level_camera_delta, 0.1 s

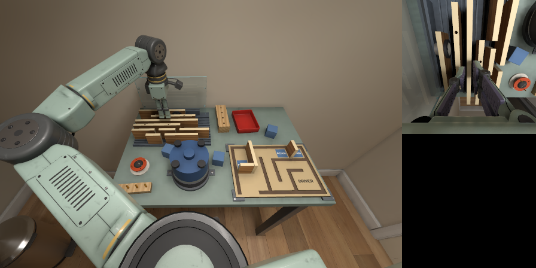R -150 435 504, 0 100 -1, 3 -1 -100, 16. Base. Head -14 49. Camera 543, 0 75 66, 100 0 0

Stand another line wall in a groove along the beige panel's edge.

R500511500501501500500 B500500500 E500500
